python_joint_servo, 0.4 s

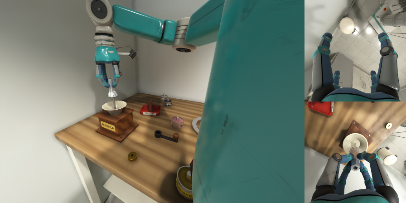R joints 61 67 -47 104 87 -99 -38, 457 -330 1068, 1 0 -100, 8 100 0, 14, tips 0 -13 122, 14 0 122, 0 14 123, -14 0 122. L joints 27 110 -12 111 -66 97 -66, 324 483 1190, 0 0 -100, 0 -100 0, 126, tips 0 73 123, 73 0 123, 0 -73 123, -73 0 123. Torso joints 524. Base. Head -59 22. Camera 124 -80 1155, 47 -79 -38, -86 -51 0
right.servo_j([1.067, 1.168, -0.826, 1.807, 1.525, -1.734, -0.663])
right.gripper.move(0.014)
right.move_thumb(0.000, -0.013, 0.122)
right.move_index(0.014, 0.000, 0.122)
right.move_middle(0.000, 0.014, 0.123)
right.move_ring(-0.014, 0.000, 0.122)
left.servo_j([0.479, 1.926, -0.206, 1.934, -1.145, 1.687, -1.158])
left.gripper.move(0.126)
left.move_thumb(0.000, 0.073, 0.123)
left.move_index(0.073, 0.000, 0.123)
left.move_middle(0.000, -0.073, 0.123)
left.move_ring(-0.073, 0.000, 0.123)
torso.move(0.524)
base.move(0.000, 0.000, 0.000)
head.move(-1.031, 0.392)

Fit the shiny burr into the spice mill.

right.servo_j([1.050, 1.164, -0.833, 1.809, 1.509, -1.717, -0.664])
right.gripper.move(0.000)
right.move_thumb(0.000, 0.007, 0.108)
right.move_index(-0.015, 0.000, 0.101)
right.move_middle(0.000, -0.015, 0.101)
right.move_ring(0.015, 0.000, 0.102)
left.servo_j([0.478, 1.927, -0.206, 1.935, -1.144, 1.686, -1.159])
base.move(0.000, 0.000, 0.001)
head.move(-1.029, 0.393)
